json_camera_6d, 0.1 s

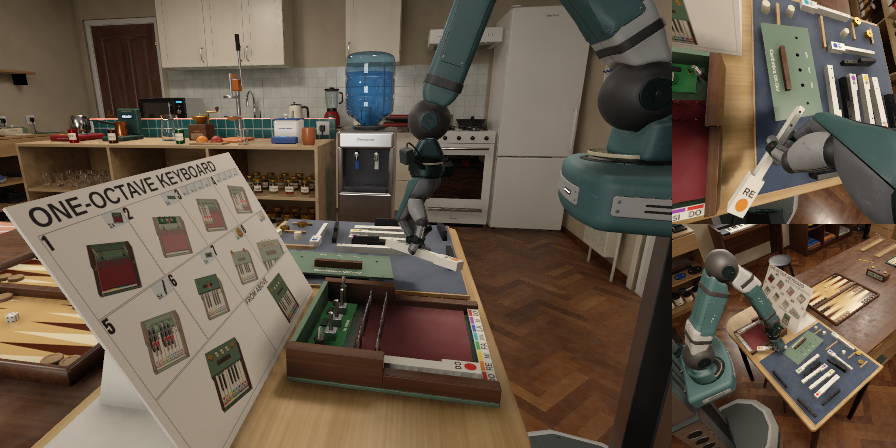R 176 47 762, 35 90 -25, -46 40 80, 0, tips 45 60 110, 21 48 121, 5 40 64. Base. Camera 341, -1 -96 -28
{"arm": {"position": [0.176, 0.047, 0.762], "rotation": [-0.820, 0.161, -0.549, -0.456, 0.396, 0.797], "gripper": 0.000, "thumb": [0.045, 0.060, 0.110], "index": [0.021, 0.048, 0.121], "middle": [0.005, 0.040, 0.064]}, "base": [0.000, 0.000, 0.000]}

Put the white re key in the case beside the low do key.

{"arm": {"position": [0.162, 0.059, 0.711], "rotation": [-0.733, 0.191, -0.653, -0.543, 0.416, 0.730], "gripper": 0.000, "thumb": [0.041, 0.058, 0.112], "index": [0.021, 0.049, 0.121], "middle": [0.005, 0.040, 0.064]}, "base": [0.000, 0.000, 0.000]}
